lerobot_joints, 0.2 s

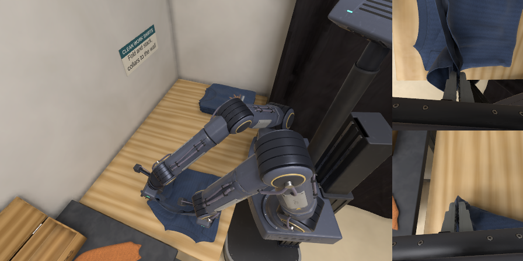R joints -50 72 -31 69 -16 32 60, 617 97 151, 53 -6 -85, -17 -98 -4, 4. L joints -27 27 -35 127 18 34 -34, 343 167 151, -4 -26 -96, -25 -93 26, 3. Torso joints 580. Base. Camera 328 483 980, 9 -67 -74, -100 -9 -5
{"right_j1.pos": -50.3, "right_j2.pos": 71.7, "right_j3.pos": -30.7, "right_j4.pos": 68.9, "right_j5.pos": -16.2, "right_j6.pos": 32.3, "right_j7.pos": 60.1, "right_grip.pos": 4, "left_j1.pos": -27.5, "left_j2.pos": 26.8, "left_j3.pos": -34.5, "left_j4.pos": 126.6, "left_j5.pos": 17.8, "left_j6.pos": 33.8, "left_j7.pos": -34.0, "left_grip.pos": 3, "t1.pos": 579.8, "forward.pos": 0.0, "left.pos": 0.0, "turn_left.pos": 0.0}

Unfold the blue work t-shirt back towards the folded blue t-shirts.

{"right_j1.pos": -50.3, "right_j2.pos": 67.4, "right_j3.pos": -31.3, "right_j4.pos": 72.9, "right_j5.pos": -16.5, "right_j6.pos": 30.6, "right_j7.pos": 59.2, "right_grip.pos": 0, "left_j1.pos": -31.3, "left_j2.pos": 24.1, "left_j3.pos": -35.1, "left_j4.pos": 126.0, "left_j5.pos": 16.9, "left_j6.pos": 38.5, "left_j7.pos": -29.8, "left_grip.pos": 2, "t1.pos": 579.9, "forward.pos": 0.0, "left.pos": 0.0, "turn_left.pos": 0.0}
